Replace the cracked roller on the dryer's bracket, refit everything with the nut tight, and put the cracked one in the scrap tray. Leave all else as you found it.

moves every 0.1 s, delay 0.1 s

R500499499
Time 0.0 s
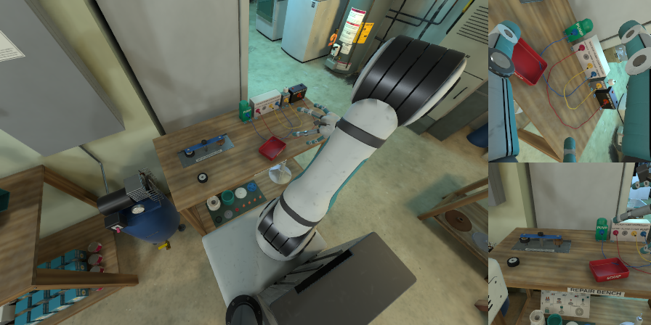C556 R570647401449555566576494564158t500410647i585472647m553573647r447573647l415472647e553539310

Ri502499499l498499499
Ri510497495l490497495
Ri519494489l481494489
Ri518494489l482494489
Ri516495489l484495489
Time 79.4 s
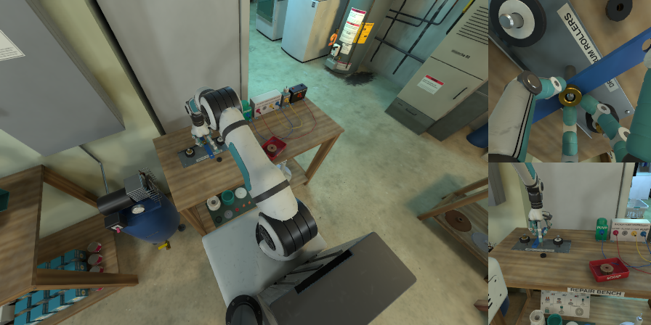C557 R438705422500600500413500451025t500480647i613464629m512517647r488517647l391465633e482584350

Rt500508496i498501502m496493496r503495497l498499498
R502494500t500515493i495502505m492489494r506491494l501500501
R502488500t500518490i494502505m490487491r509488492l504501503
R503483500i494502505l506502504
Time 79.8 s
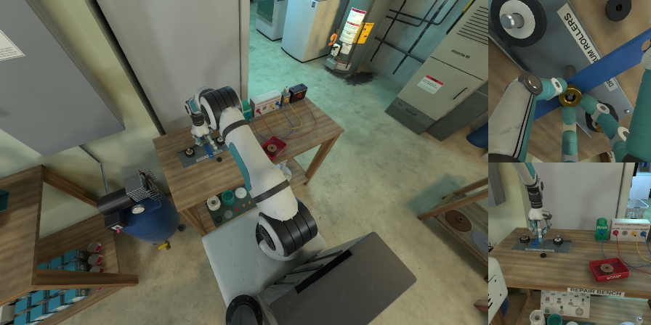C557 R438703422500600500413500451023t500481646i610465632m512516647r488515646l392465634e482584350

R506481502i494502505m490486491l506502505
R515485507t500516491i494502505m491486491r510489492l506502504
R525492512i494502504l506502504
R535497518i494502504l503501502
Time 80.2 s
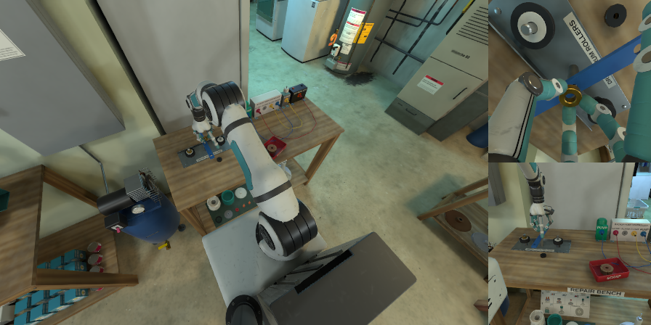C557 R442697425500600500413500451022t500482646i603467638m511516647r488515646l399467639e484580349

R540499521i494502504
R537501519i493502504
R529504514
R517507508
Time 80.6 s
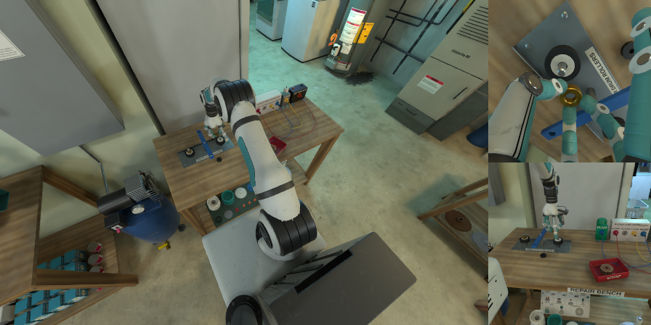C557 R456698432500600500413500451022t500482646i595469642m512516647r489515646l404469642e491580353

R508509503i496501502l497499498
R503506500
hold
hold
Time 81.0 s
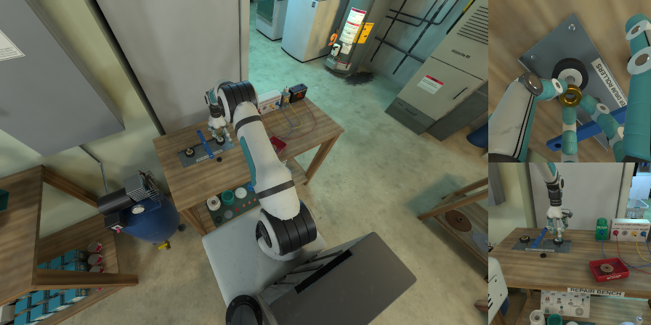C557 R460701434500600500413500451022t500482646i591470644m512516647r489515646l403468642e493583355

hold
R500503499
R500507500i498500500m490486491r510490492
R501509500
R501509500
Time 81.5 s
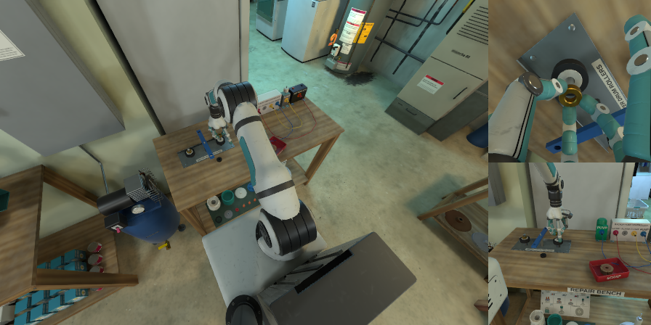C557 R459702434500600500413500451022t500482646i590471645m512516647r489515646l402468641e493584355

R501511499
R501512499
R501511499
R501510499t500512494m492490494r507493495
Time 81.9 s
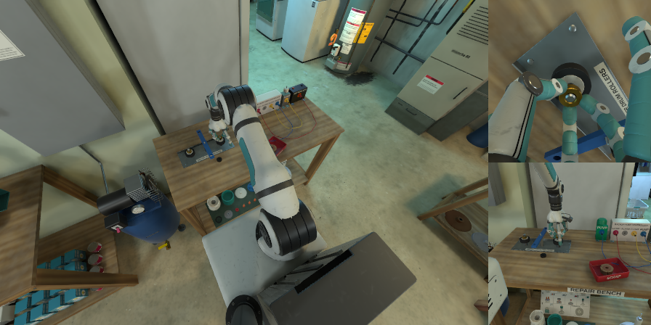C557 R459707434500600500413500451022t500482646i589471645m512516647r489515645l402468641e492587357

Rt500504498m497496498r503497498l499500500
R501501499t500499500m501500500r500501500
Rm501501500
Rr500501500
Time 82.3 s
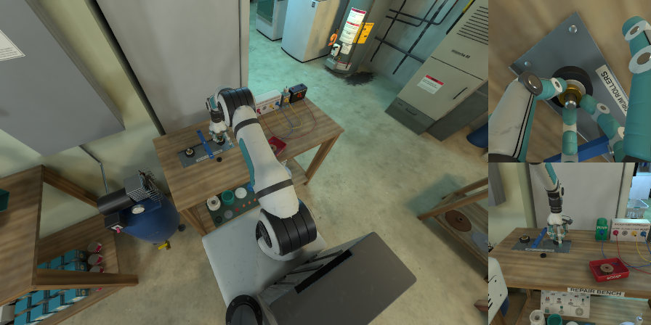C557 R459710434500600500413500451024t500480647i589471645m512516647r489516646l402468641e492589357

Rt500499500m501501500r500501500l501500501
Rt500497500i503499499m502503500r498502500l499500500
Rt500493500i510497495m504506500r496505500l494498496
Rt500492500i513496493m504506500l490497492
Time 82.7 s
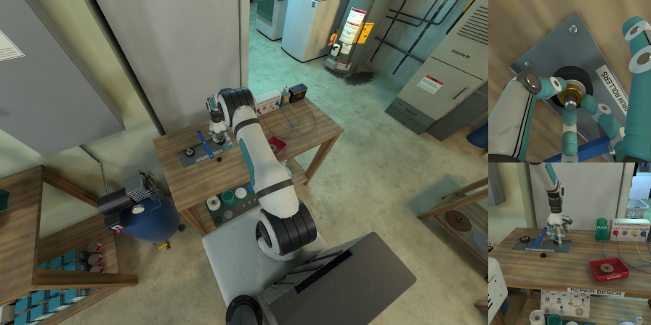C557 R459710435500600500413500451026t500479646i589471645m513517646r488517646l402468641e492589357

Rt500492501i513496492m504506501r497504501l492497494
R501499499t500494501i512496491m503505501r498503501
R501495499t500497501i511497492r498503501l491497492
R501488499t500498500i508498494m503505501r496506501
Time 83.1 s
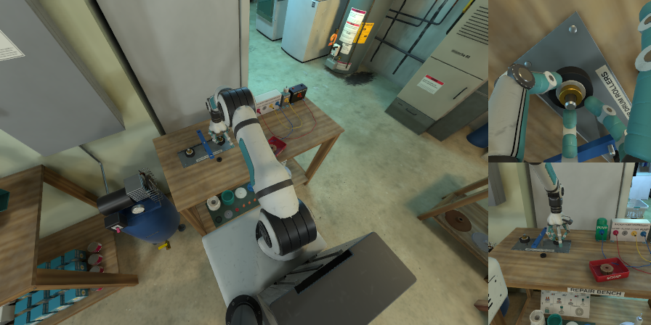C557 R459710434500600500413500451039t500471647i604466636m517523646r485521646l395466636e492589357

R501477499t500499500i505499496m501502501r498503501l496499496
R499470498t500501500m500499500r499501500l496499496
R493473495t500501500
R484481490i503499497l496499496
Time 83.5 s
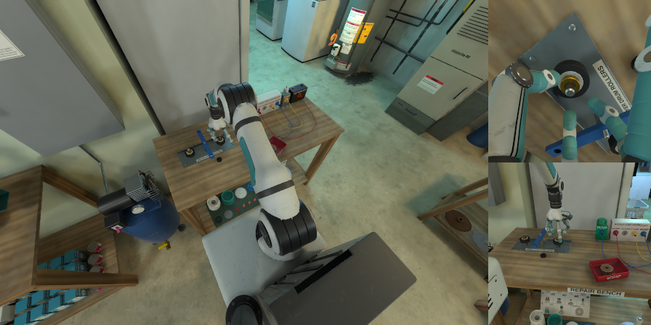C557 R459702434500600500413500451046t500469647i611464631m519526647r482525647l391465633e493583355

R473490484500501500500
R465496480
R462499478500501500500
R465501480
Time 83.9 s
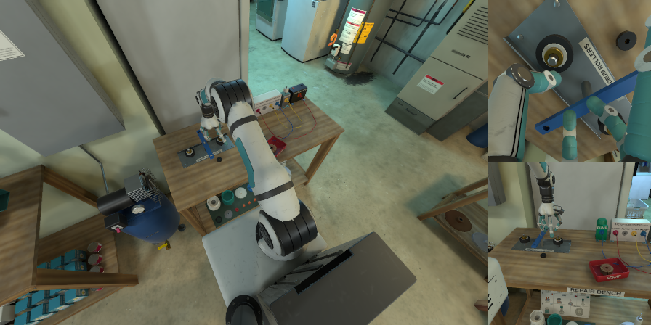C557 R449697428500600500412500452044t500470647i612464631m518524647r482525647l391465632e488580351

R476507485500501501500
R487513491
R495515496
R499514499
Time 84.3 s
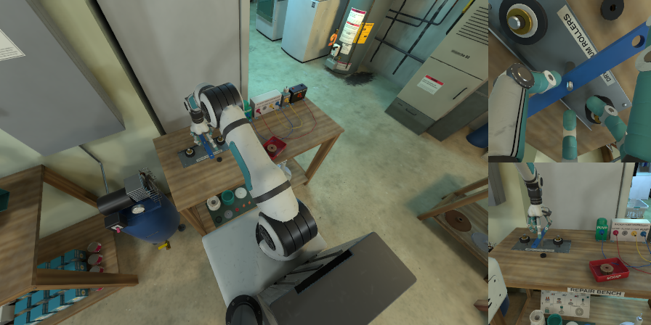C557 R438700422500600500412500453044t500470647i612464630m518524647r482525647l391465633e482581349

R501512500
R502510500
R502509499
R501506499t500502500i501499499m499499500r501498500
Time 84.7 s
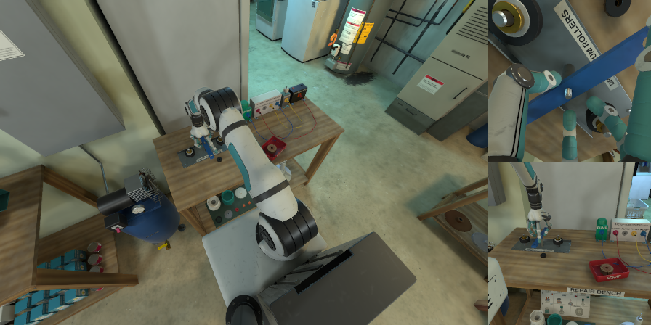C557 R437706422500600500412500453044t500470647i612464630m518524647r482525647l391465633e481585350

R501502500500500500500t500505500m497496500r503496500
Rt500505500r503496500
Rt500505500i501500499m497496500r503496500
Rt500505500m497496500r503496500
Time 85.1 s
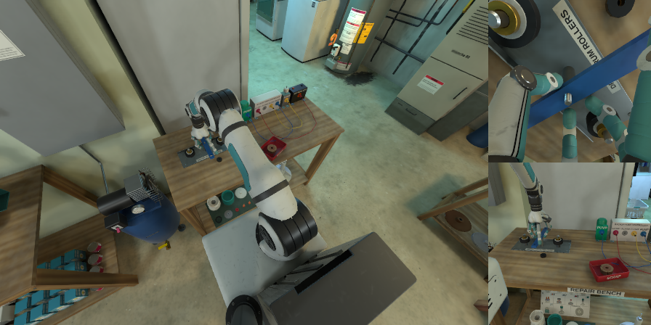C557 R437708422500600500412500453037t500474647i612463630m516522647r484522647l391465633e481586351

Rt500505500m497496500r503496500
Rt500505500m497496500r503495500
Rt500500499m496495500r504495500
Rt500502499m499499499r501498499
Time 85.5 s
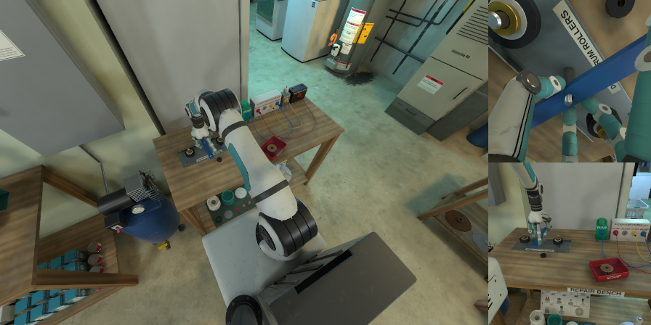C557 R437708422500600500412500453028t500478647i611464631m513518647r487518647l391465633e481586351

R501495499t500509495i500500499m496494496r504494496l498499498
R501491499t500517492i497501502m493491493r507491493l501500501
R501487500t500520490i494502505m491488492r509488492l504501503
R501487500500502500500i494502505m492488493l505502504
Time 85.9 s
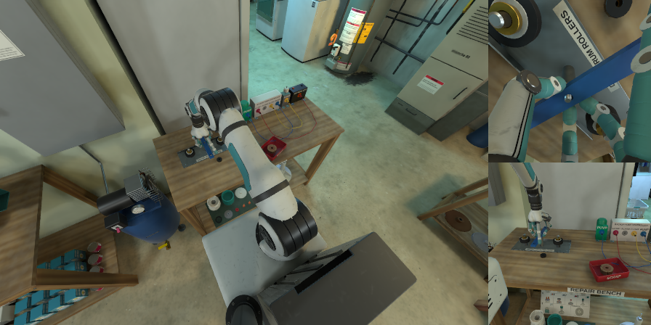C557 R437706422500600500412500453024t500479647i607465634m511516646r489516646l392465634e481585350

R501491500500509500500t500518490i496501503m493488493l506502504
R500496499500519500500i498501502r507487492l506502505
R500499500500529500500l506502504
R500499500500537500500t500517490l507502504
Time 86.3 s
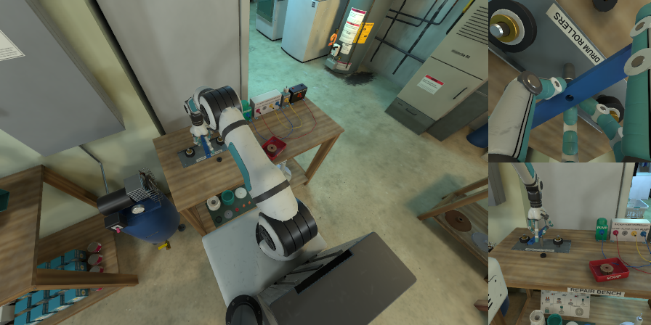C557 R437703422500600500404500471024t500480647i600467640m511516646r489516646l398467639e481583350

R501499500500541500500i499500500m494487493r506487493l504501502
R501498500500542501500l504501502
R501498500500541501500i498500501l505502503
R501498500500541500500i495501503
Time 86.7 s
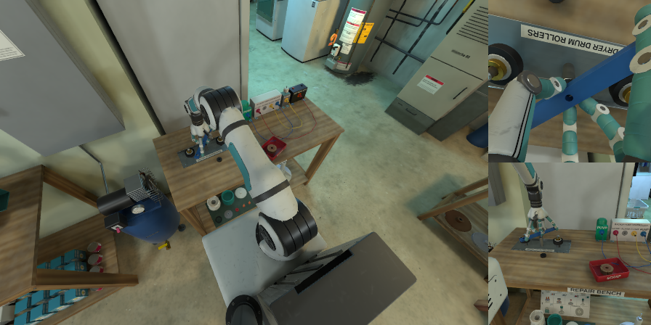C557 R437703422500600500405500530024t500480647i599468640m511516646r489516646l405469642e482584350

R501499500500541500500
R501499500500540500500
R501499500500534500500
R501499499500526500500i498501501m496487493l501500500
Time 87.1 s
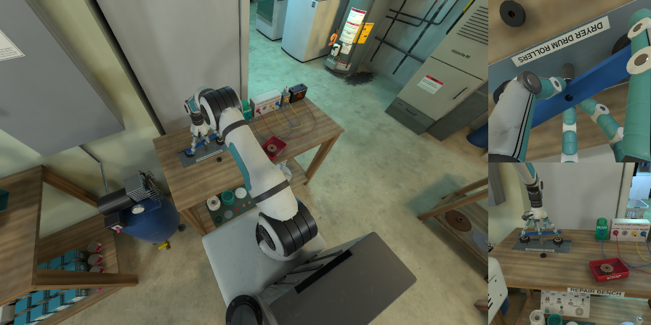C557 R437703423500600500437500578024t500480647i595469643m511516646r488516646l409471645e482584350

R501499499500514501500
hold
Rt500518490i499501500r506487493l501500500
R500498499500500500500
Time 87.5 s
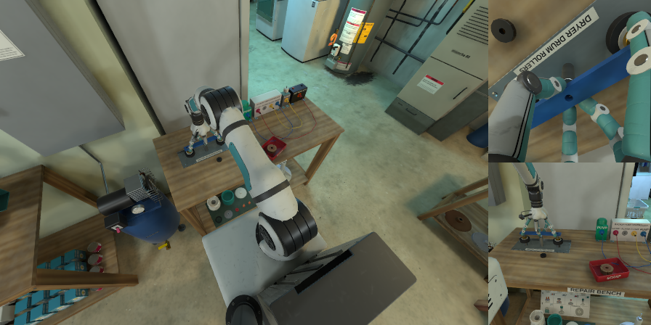C557 R437704423500600500452500588024t500480647i593470644m511516646r488516646l410471645e482584350

Ri498501501
Ri497501501
R501499499
R501501499500499500500
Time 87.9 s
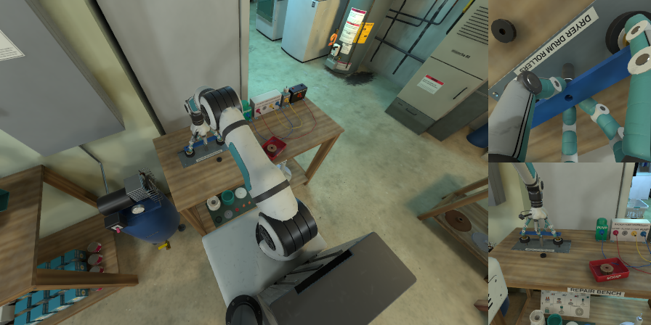C557 R437703423500600500453500588024t500480647i590471645m511516646r488516646l411471645e482584350

R501504499
R501507499m497487494
R501507499
R501507499
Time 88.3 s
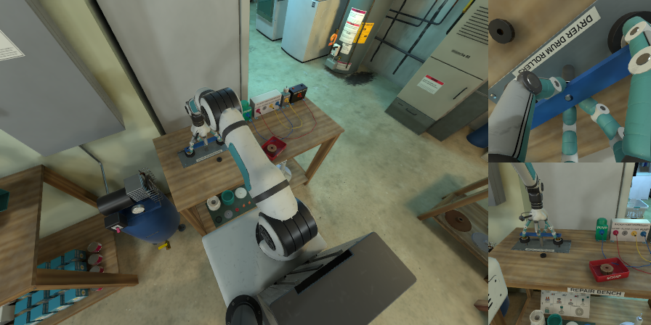C557 R437706423500600500452500588024t500480647i589471645m511516646r488516646l411471645e481585350

R501505499t500514493m497490496r504490495
R501503499500499500500t500505498m499496499r501496499
Rt500499500m500500499r499500500
Rm500500499
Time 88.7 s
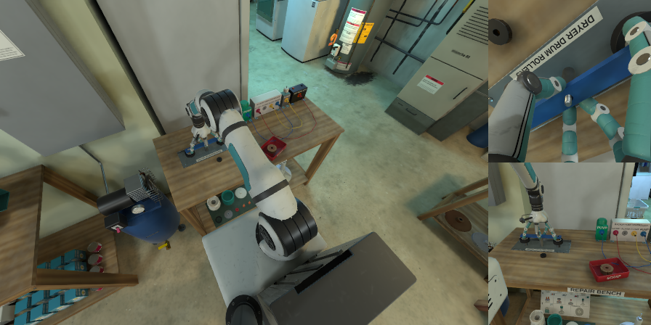C557 R437708423500600500452500587025t500479647i589471645m511517647r488516647l411471645e481587351

Rt500499499m501500499r500501499
Rm501501500r500501500
Rt500498500m503502500r498503500
Rt500493500i508497496m505506500r496505500l492497496
Rt500492500i513496493m506506500r495506500l487496492
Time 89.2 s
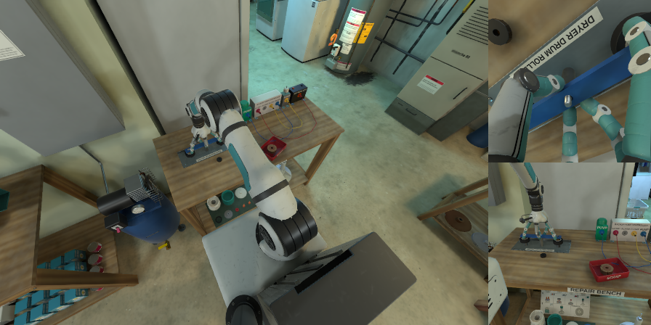C557 R437708423500600500451500587030t500476647i589471645m513518646r487519647l410471645e481587351

Rt500495500i513496492m504505501l487496492
R501497500i513496491l487496491
R501492500i511496492l491497493
R501486499500499501500i508497494l492498494
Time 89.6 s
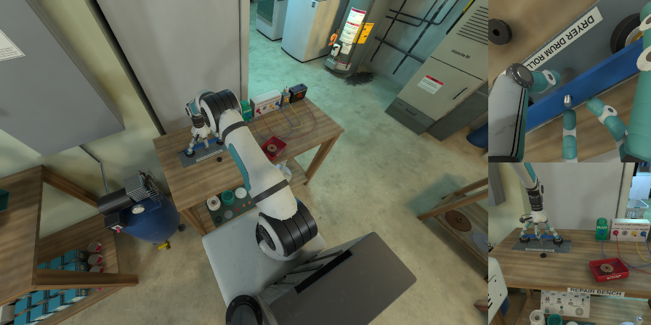C557 R437708423500600500451500587044t500470647i604466636m517524647r483524647l395466635e481587351

R503477498500497501500i506498495l494498496
R506473496500494500500
R514479489500490500500l498499498
R522490481500487500500
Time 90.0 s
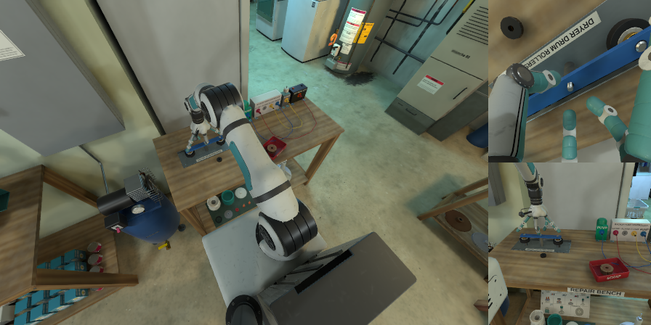C557 R439699421500600500446500584044t500470647i612464630m518524647r482524647l388464630e483581349

R529496475500484500500l498499498
R532499472500483500500l496499497
R532503472500482500500
R529510474500482500500l499500499
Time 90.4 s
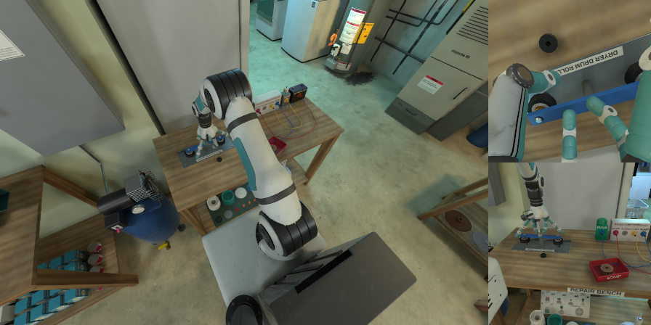C557 R450698411499600501428499569044t500470647i612464630m518524647r482524647l388464630e488569345

R523520479499482499500
R516526486499484499500
R509524492500489500500
R504516497500493500500
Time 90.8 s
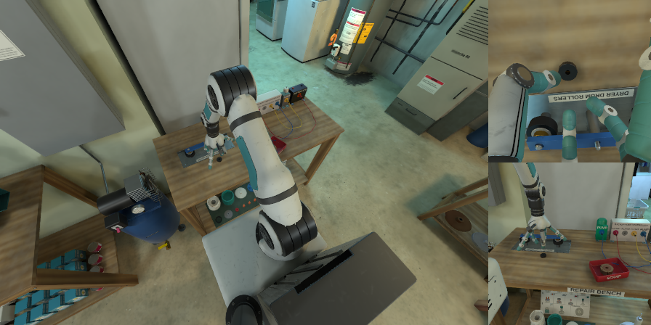C557 R459707404500600500413500549044t500470647i612464630m518524647r482524647l387464629e490566344

R502507498
R501501499500499500500
hold
R501499500
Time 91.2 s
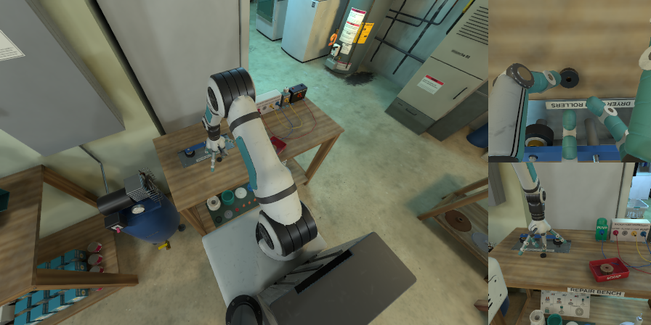C557 R459710403500600500411500545044t500470647i612464630m518524647r482524647l387464629e490569345

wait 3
R501499500
hold
hold
R502500500
R502503500
R502508500
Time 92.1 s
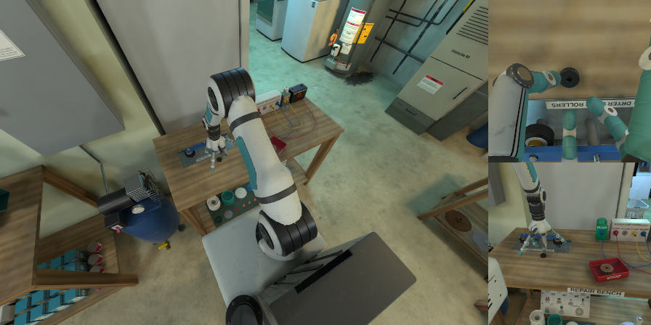C557 R459710403500600500411500545044t500470647i612464630m518524647r482524647l387464629e490569346

R502515499
R502521499
R501521500
R501518500
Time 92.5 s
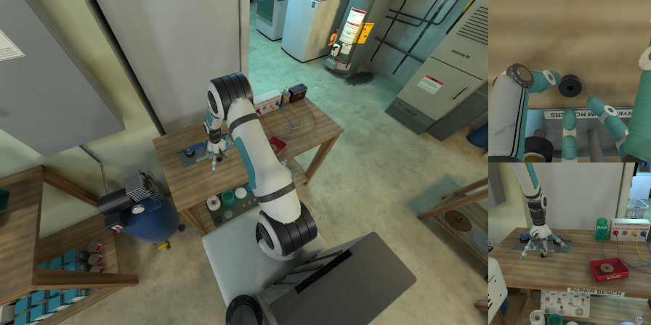C557 R460717403500600500411500545044t500470647i612464630m518524647r482524647l387464629e489573348

R501512499
R501507499t500502500m499498500r501499500
R501503499t500506500m497496500r503496500
Rm497496500
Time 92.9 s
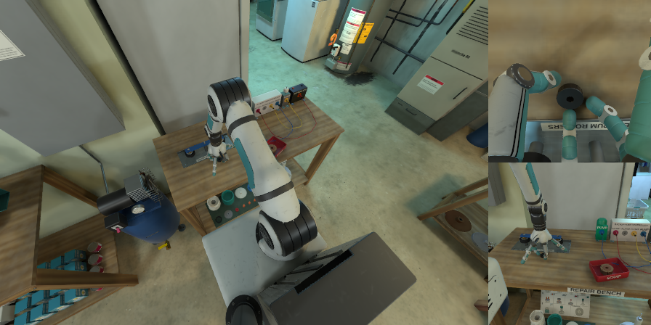C557 R459722403500600500411500545042t500471647i612464630m517523647r483524647l387464629e488577350

R501499500t500506500m497496500r503496500
Rt500505500m497496500r503496500
Rt500505500m497496500r503496500
Rt500506500m496495500r503496500
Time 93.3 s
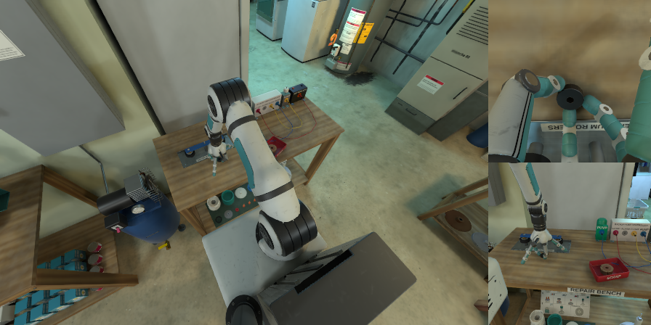C557 R459723403500600500411500545030t500478647i612464630m514519647r486519647l387464629e488577350

R501498499t500500499m500499500r503496500
R501494499t500505498m497496498r502497499
R501488499500499500500t500511494i498501502m494491494r505493495l504501503
R501477500500498500500t500518490i495502505m490487491r508489492l506502505
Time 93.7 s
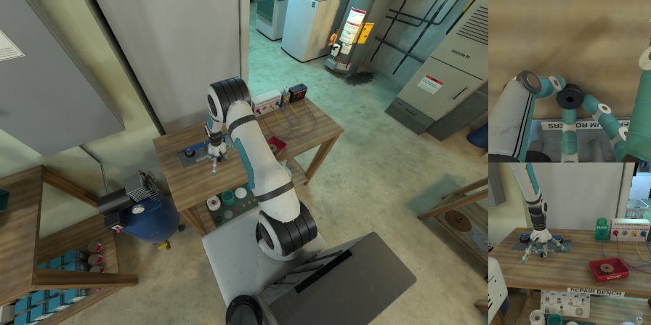C557 R459721403500600500411500545027t500479647i612464630m513518648r487517647l387464629e488577350

R501467500500495500500t500519489i494502505m490485490r509488491l506502505
R499462502500490500500t500518490i494502505m491486492l506502505
R496462504500485500500i494502505r509489493l506502505
R491464508500483500500i494502505l506502504
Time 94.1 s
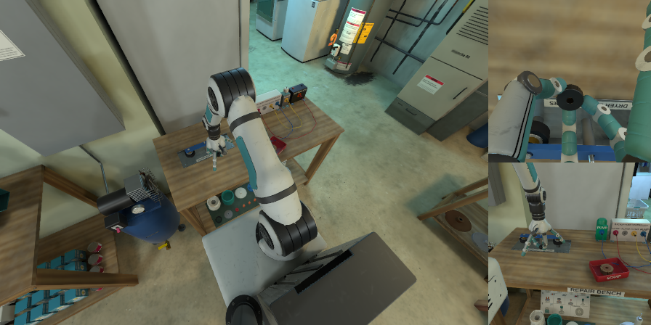C557 R459708404500600500406500535025t500480646i606466635m512518647r488516646l395466635e490569346

R486468513500483500500i494502505m491485491l506502504
R481477517500483500500i496501503l506502504
R477485521500482500500l507502504
R474493523500482500500l507502504
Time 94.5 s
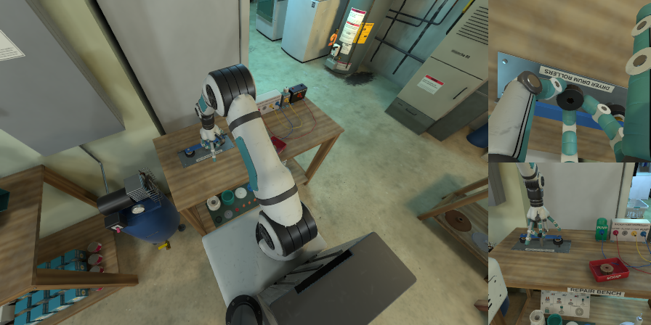C557 R452696410500600500401500510025t500480646i600468640m512518647r488516646l402468640e490565343

R473497524500483501500l507502504
R476501522500484501500l506502503
R480502519500486500500
R487506512501490500500
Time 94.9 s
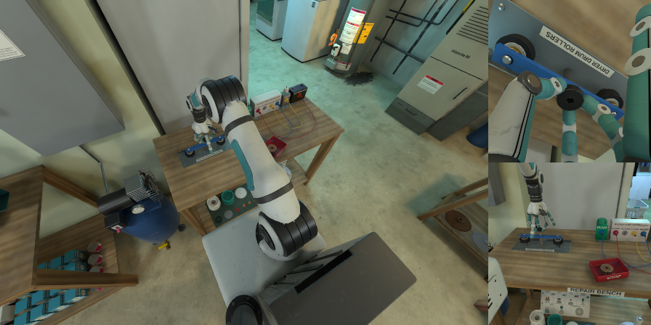C557 R441696420500600500401500485025t500480646i600468640m512518647r488516646l409471644e485574347

R494508505501493501500
R499505501
hold
R502499500
